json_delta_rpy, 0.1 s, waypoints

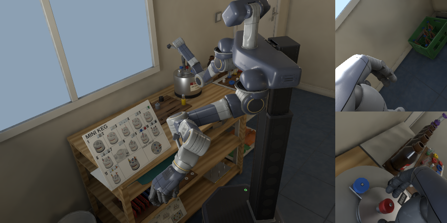R 247 -733 217, 0 0 -100, -58 -81 0, 45, tips 15 17 124, 24 77 125, 7 77 125, -10 41 64, -22 40 57. L 445 501 258, 0 0 -100, -95 -33 0, 45, tips 15 -17 124, 24 -76 126, 7 -77 125, -10 -40 66, -21 -40 60. Base. Camera 406 1125 979, 1 -85 -52, -100 4 -8

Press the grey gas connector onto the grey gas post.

{"right": {"position": {"x": 6.1, "y": 5.6, "z": 31.7}, "thumb": {"thumb_x": 0.2, "thumb_y": -0.4, "thumb_z": 0.2}, "index": {"index_x": -0.1, "index_y": -0.1, "index_z": 0.0}, "middle": {"middle_x": 0.0, "middle_y": 0.1, "middle_z": 0.0}, "ring": {"ring_x": 0.0, "ring_y": 0.0, "ring_z": 2.0}, "little": {"little_x": 0.4, "little_y": 0.2, "little_z": 1.8}}, "left": {"position": {"x": 0.4, "y": -0.3, "z": 0.1}, "grip": 0.47, "thumb": {"thumb_x": 0.1, "thumb_y": -0.1, "thumb_z": 0.0}, "index": {"index_x": -0.1, "index_y": 0.3, "index_z": 0.0}, "ring": {"ring_x": -0.1, "ring_y": -0.1, "ring_z": -0.7}, "little": {"little_x": 0.3, "little_y": 0.0, "little_z": 0.1}}}
